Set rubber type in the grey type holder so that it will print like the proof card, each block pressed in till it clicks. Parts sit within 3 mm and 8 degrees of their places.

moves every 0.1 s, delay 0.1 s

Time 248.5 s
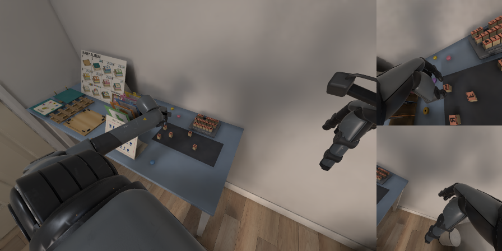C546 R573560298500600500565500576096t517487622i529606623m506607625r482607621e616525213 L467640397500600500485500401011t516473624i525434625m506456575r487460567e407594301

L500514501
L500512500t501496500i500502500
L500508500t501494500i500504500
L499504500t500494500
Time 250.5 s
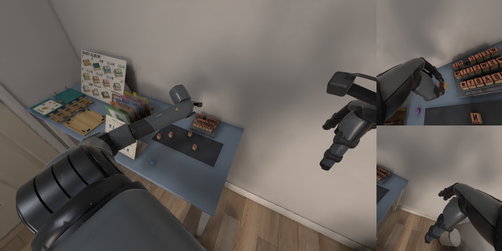C546 R573560298500600500565500576096t517487622i529606623m506607625r482607621e616525213 L506634408499600499485499401001t516465623i525440624m506456564r487458557e434597325

L552502513t504487496
L539503510i499513495r500499500
L524505506t504488496
L512506502i499512495
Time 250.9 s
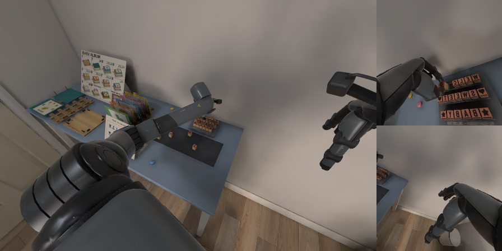C546 R573560298500600500565500576096t517487622i529606623m506607625r482607621e616525213 L523635412499600499484499401001t516465623i525440624m506455563r486457556e450597331

L504505500i499512496
L500503500501500500500
Lt504487496i499514495
hold
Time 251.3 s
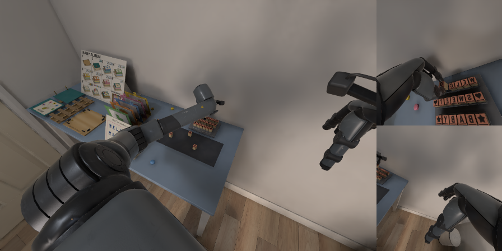C546 R573560298500600500565500576096t517487622i529606623m506607625r482607621e616525213 L525636413499600500484500401001t516465623i525439625m506455563r486457556e451598331

L500500500
Lt504488496i499513495
hold
hold
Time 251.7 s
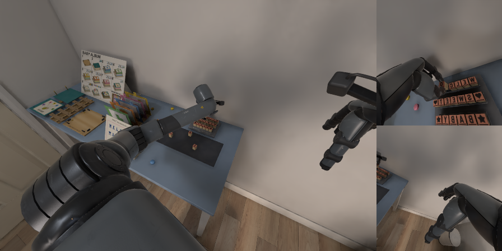C546 R573560298500600500565500576096t517487622i529606623m506607625r482607621e616525213 L525636413499600500484500401002t517465623i525440624m506455563r486457556e451598331

L499501499502497498500
L498503499505495496500
L498507499504496497500
L499510500
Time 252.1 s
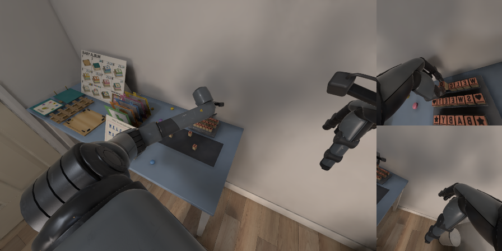C546 R573560298500600500565500576096t517487622i529606623m506607625r482607621e616525213 L524638413503600504489505401002t517466623i525440624m506455563r486457556e450600329

L499511501
L500509501e499499500
L500508500
L500506500
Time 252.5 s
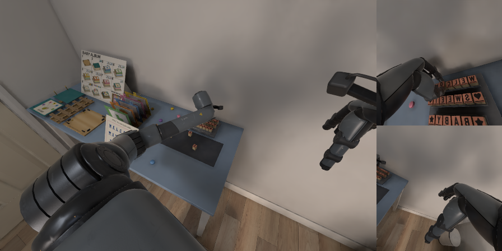C546 R573560298500600500565500576096t517487622i529606623m506607625r482607621e616525213 L524642413503600505489505401002t517466623i525440624m506455563r486457556e450600328

L500504499
L500501500t503486496i499514495
hold
hold
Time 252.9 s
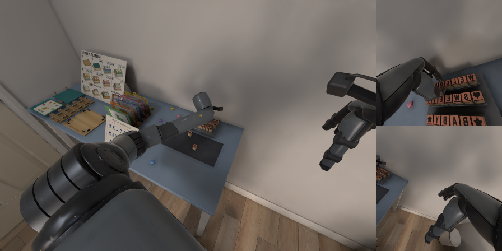C546 R573560298500600500565500576096t517487622i529606623m506607625r482607621e616525213 L524643413503600505489505401002t517466623i525440624m506455563r486457556e450601328

Lt501493498i499507498
Lt501500500i500501500
Lt500501500i500499500
Lt500502500i500499500
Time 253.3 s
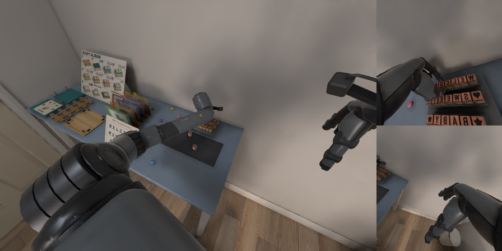C546 R573560298500600500565500576096t517487622i529606623m506607625r482607621e616525213 L524643413503600505489505401004t517467623i525438625m506455563r486457556e450601328

Lt500502500i500498500
Lt500503500i500498500
Li500497500
Lt500503500i500499500
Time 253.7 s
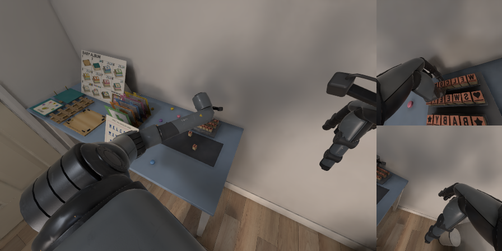C546 R573560298500600500565500576096t517487622i529606623m506607625r482607621e616525213 L524643413503600504489505401008t517469623i525435625m506455563r486457556e450601328

Lt501503500
hold
hold
hold
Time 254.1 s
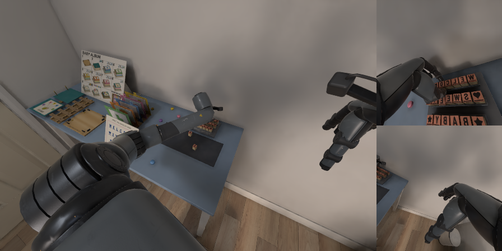C546 R573560298500600500565500576096t517487622i529606623m506607625r482607621e616525213 L524643413503600504489505401009t518471623i525436625m506455563r486457556e450601328

hold
L500499500t499501500
L500496499
L500493499
L499488500
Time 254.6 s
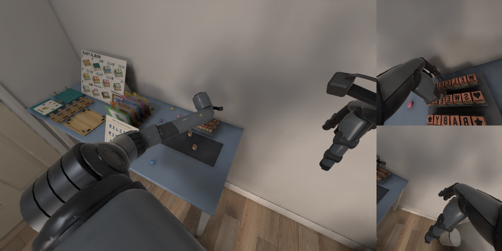C546 R573560298500600500565500576096t517487622i529606623m506607625r482607621e616525212 L524642413503600504489505401009t517471623i525436625m506455563r486457556e450600328

L499481500t500501500m500501503r500501502
L503478488499501500500i500499500m500501507r500501505
L509480469498502501500m500501508r500501505
L512486457497503503500t500501500m500500507r500501505
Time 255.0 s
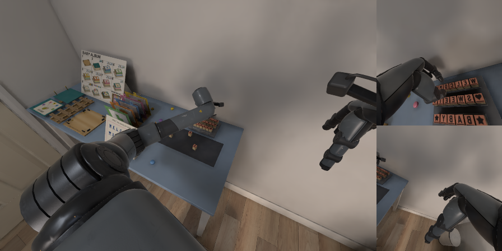C546 R573560298500600500565500576096t517487622i529606623m506607625r482607621e616525212 L525634409503600504488504401010t517472623i525435625m506456568r487458560e448600328

L513494452497504503500m500500505r500501505
L511500460497503502500r500501504e496505494
L506504477r500501503
L503503491m500500501
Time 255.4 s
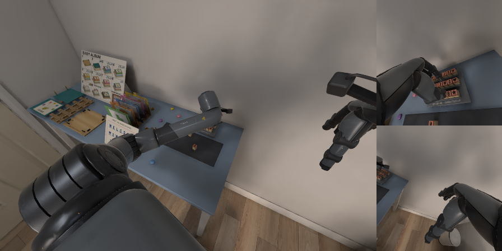C546 R573560298500600500565500576096t517487622i529606623m506607625r482607621e616526213 L529632391500600501484501401011t517473623i525435625m506456574r487459566e446602326

L501502497
hold
hold
hold
Lt504499501i500495501m500500501
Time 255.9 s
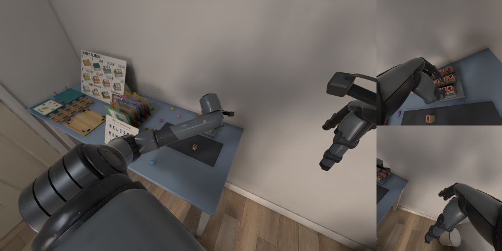C546 R573560298500600500565500576096t517487622i529606623m506607625r482607621e616525213 L530633390500600500484500401011t517473623i525435625m506457575r487460566e446603325

Lt528486498i502474501m500500515r500501507
Lt547467486i505450492m500471544r500491533
Lt546450469i507438477m500419542r497450552
Lt520443458i505453475m500400513r492407530
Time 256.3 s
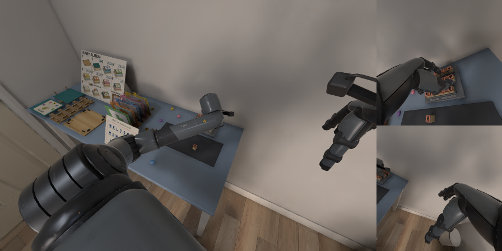C546 R573560298500600500565500576096t517487622i529606623m506607625r482607621e616525213 L530633390500600500484500401021t565444611i530386618m506427621r487450603e446603325

Lt496455464i503476483m500425486r492410498
Lt487474480i501491492m500468482r495448480
Lt493493496i500500501m500493494
Lt497506506i497522517m500519511r501505504
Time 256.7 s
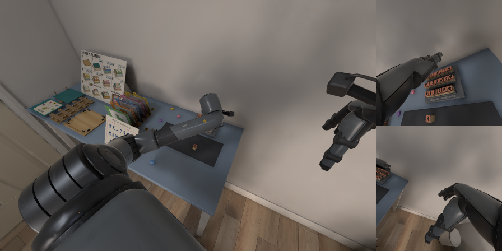C546 R573560298500600500565500576096t517487622i529606623m506607625r482607621e616525213 L530633390500600500484500401027t563400576i533361601m506353607r479361602e446603325

Lt493520512i494555528m500566515r504544518
Lt482533511i492575520m500595484r508586499
Lt470542502i494564506m500576458r507585462
Lt470538494m500536458r503550448
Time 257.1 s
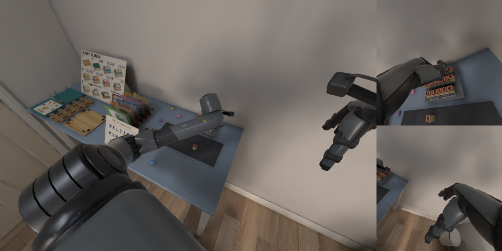C546 R573560298500600500565500576096t517487622i529606623m506607625r482607621e616525213 L530633390500600500484500401000t545431588i525437628m506448599r486446602e446603325

Lt481523494
Lt489511494i500501500m500502493
Lt490504496i501491503m500500495r500500497
L500501500t491506495i501490504
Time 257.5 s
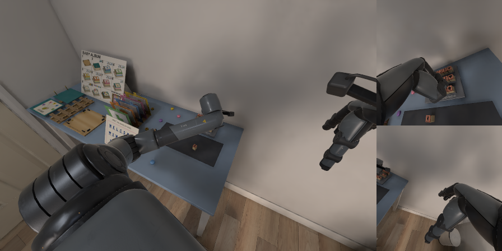C546 R573560298500600500565500576096t517487622i529606623m506607625r482607621e616525213 L530633390500600500484500401000t535451586i523465618m506456577r487460567e446603325

Lt491505496i501487505
L500503500t492506494i501484507
L500504500t492507496i501483508
L500505499t493506493
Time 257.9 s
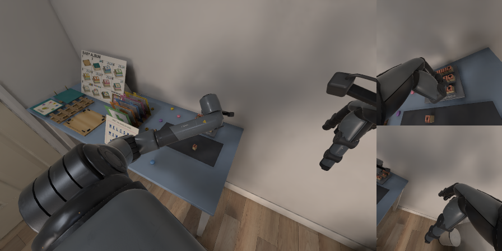C546 R573560298500600500565500576096t517487622i529606623m506607625r482607621e616525213 L530634390500600500484500401000t535452587i522468616m506456575r487460567e446603325

L500505499t493506495
L500505500t494506494i501483507
L500505500t494507495i501484506
L500504500t494507494i502481508
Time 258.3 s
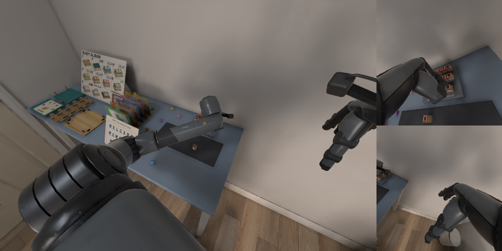C546 R573560298500600500565500576096t517487622i529606623m506607625r482607621e616525213 L530636390500600500484500401000t535453586i522470615m506456575r487460567e446603324

L500503500t494508495i501484508
L500503500t494508494i502478511
L500503500i501483509
Lt494508495i502478511
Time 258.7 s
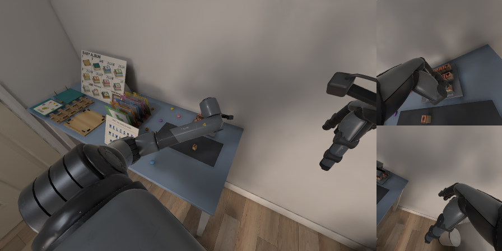C546 R573560298500600500565500576096t517487622i529606623m506607625r482607621e616525213 L530638390500600500484500401000t535454586i522471614m506456575r487460567e446604324

hold
Lt494507495
hold
hold
hold
hold
hold
hold
hold
hold
hold
hold
hold
hold
hold
hold
hold
hold
hold
hold
hold
hold
hold
hold
hold
hold
hold
hold
hold
hold
hold
hold
hold
Lt494507494
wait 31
L498493497
L497486495
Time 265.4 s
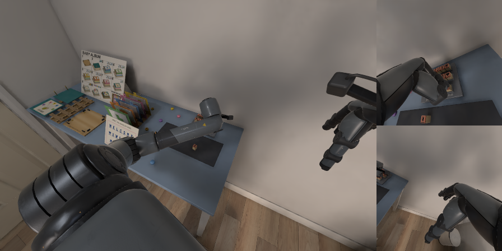C546 R573560298500600500565500576096t517487622i529606623m506607625r482607621e616525212 L530637389500600500484500401000t536455585i522469615m506456575r487460567e446604324

L497485495
L498488496
L499493497
hold
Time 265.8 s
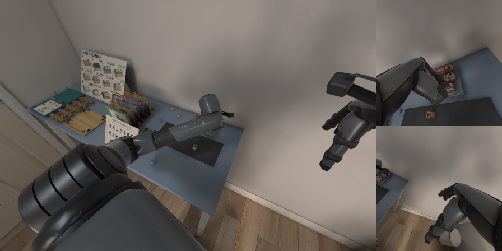C546 R573560298500600500565500576096t517487622i529606623m506607625r482607621e616525213 L529632388500600500484500401000t536455585i522469615m506456575r487460567e445603324

L500500500
hold
Lt497506495i501490505
Lt504501498i503469512m500500505r500500501
Lt515485502i506437512m500489531r500499518
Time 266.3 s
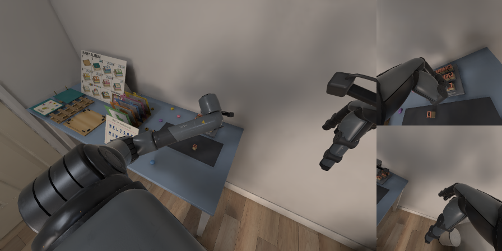C546 R573560298500600500565500576096t517487622i529606623m506607625r482607621e616525213 L529632388500600500484500401000t536458583i523459621m506456576r487460567e445603324

Lt525466502i508416493m500446549r499477545
Lt523456495i508423473m500403527r494427546
Lt510459487i506449469m500405493r491401511
Lt499472488i503475477r493422485
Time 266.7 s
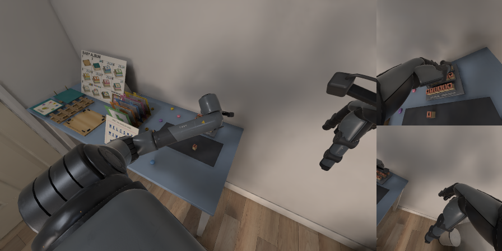C546 R573560298500600500565500576096t517487622i529606623m506607625r482607621e616525213 L529632388500600500484500401030t566414581i532367607m506367618r482393620e445603324

Lt497489495i501493493m500489492r497473487
Lt499499501m500508507r500497497
Lt495507509i499509509m500550521r503528515
Lt489513515i497522517m500593497r507576507
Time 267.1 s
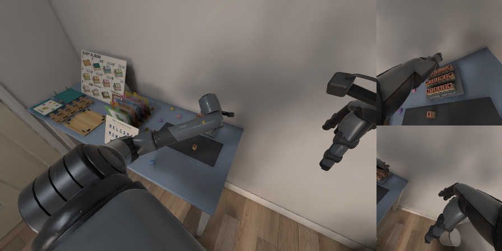C546 R573560298500600500565500576096t517487622i529606623m506607625r482607621e616525213 L529632388500600500484500401022t562404578i533362603m506368618r480369609e445603324

Lt479517516i498519515m500592457r508595468
Lt479514510i498516510m500555443r505567445
Lt485506502i499511505m500515463r501523450
Lt493504502i499508503
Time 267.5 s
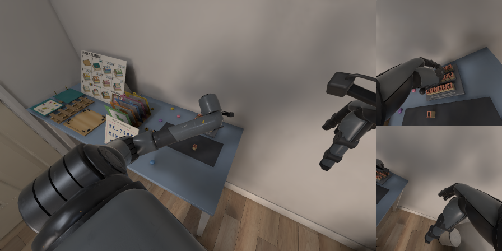C546 R573560298500600500565500576096t517487622i529606623m506607625r482607621e616525213 L529632388500600500484500401000t539421593i530386619m506461572r487463567e445603324

Lt497502502m500500494r500499492
Lt498502503m500499495
Lt504498501i501495498m500501502r500500499
Lt514491497i501488494m500493535r501502518
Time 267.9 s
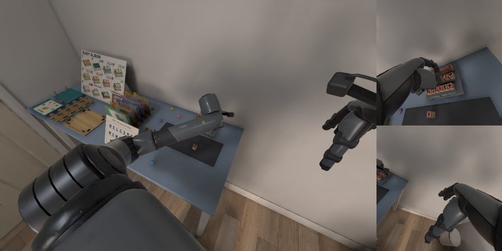C546 R573560298500600500565500576096t517487622i529606623m506607625r482607621e616525213 L529632388500600500484500401000t537422596i530388620m506461567r487462560e445603324

Lt520484490i503476484m500450560r499477553
Lt517480482i503475480m500400539r494423554
Lt508482482m500401503r491393515
hold
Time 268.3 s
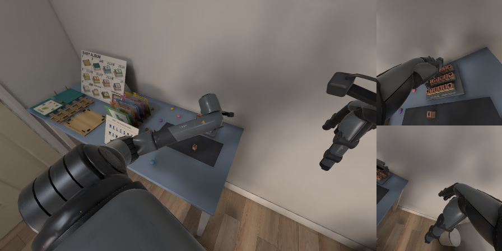C546 R573560298500600500565500576096t517487622i529606623m506607625r482607621e616525213 L529632388500600500484500401019t560402580i533361601m506373621r482394620e445603324

Lt498496496i500497496m500480486r497472487
Lt501503503i499509509m500498499r500497498
Lt499515509i496538526m500537516r502523514
Lt492528512i492571529m500585504r507570509
